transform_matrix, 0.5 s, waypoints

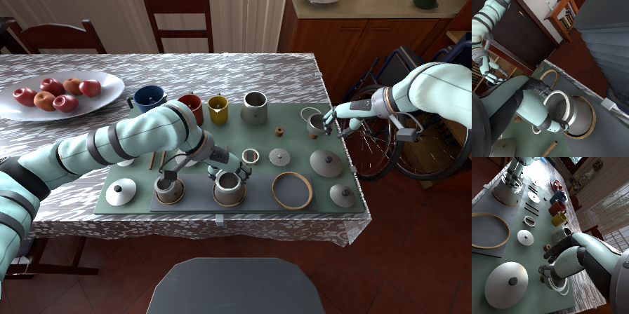R 479 -256 907, 0 0 -100, 50 87 0, 14, tips 13 26 104, 18 53 105, 4 53 106. L 367 18 866, 0 -2 -100, 9 100 -2, 59, tips 12 -4 104, 18 -75 105, 3 -75 105. Head 0 49. Camera 153 -1 1319, 52 0 -85, 0 -100 0
right matrix: -0.867 0.498 0.000 0.479 0.498 0.867 0.004 -0.256 0.002 0.004 -1.000 0.907; gripper: 0.014; thumb: 0.013 0.026 0.104; index: 0.018 0.053 0.105; middle: 0.004 0.053 0.106
left matrix: -0.995 0.095 -0.005 0.367 0.095 0.995 -0.017 0.018 0.003 -0.018 -1.000 0.866; gripper: 0.059; thumb: 0.012 -0.004 0.104; index: 0.018 -0.075 0.105; middle: 0.003 -0.075 0.105
head: 0.001 0.856

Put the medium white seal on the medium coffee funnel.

right thumb: 0.013 0.026 0.105; index: 0.018 0.053 0.106
left matrix: -0.995 0.102 0.022 0.367 0.102 0.995 -0.009 0.018 -0.022 -0.007 -1.000 0.857; gripper: 0.044; thumb: 0.012 -0.016 0.104; index: 0.017 -0.067 0.105; middle: 0.003 -0.071 0.105
